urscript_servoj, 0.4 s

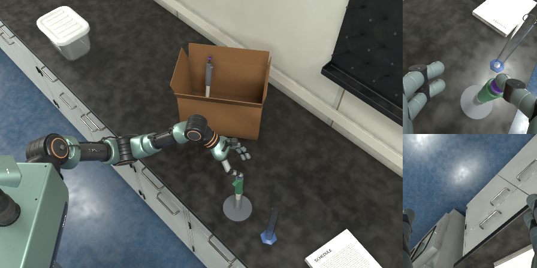R joints 58 0 58 0 -116 -90, 657 -237 263, 0 0 -100, 0 100 0, 126, tips 0 -75 146, 12 74 147, -12 74 147. L joints 29 28 95 39 -80 80, 675 345 293, 68 -19 -70, -26 -97 1, 60, tips 0 39 146, 12 -38 147, -12 -38 147. Torso joints 787. Camera 606 -417 1594, -5 57 -82, 100 4 -4
servoj([1.0038, -0.0008, 1.0166, -0.0019, -2.0195, -1.5711]) # right
rq_move(0) # right
set_thumb([0.000, -0.075, 0.146]) # right
set_index([0.012, 0.074, 0.147]) # right
set_middle([-0.012, 0.074, 0.147]) # right
servoj([0.5141, 0.4905, 1.6641, 0.6742, -1.3895, 1.3955]) # left
rq_move(134) # left
set_thumb([0.000, 0.039, 0.146]) # left
set_index([0.012, -0.038, 0.147]) # left
set_middle([-0.012, -0.038, 0.147]) # left
set_torso([0.787])

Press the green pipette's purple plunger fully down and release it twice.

servoj([1.0100, -0.0017, 1.0034, -0.0028, -2.0135, -1.5708]) # right
servoj([0.5061, 0.4840, 1.6472, 0.6670, -1.3744, 1.3818]) # left
rq_move(133) # left
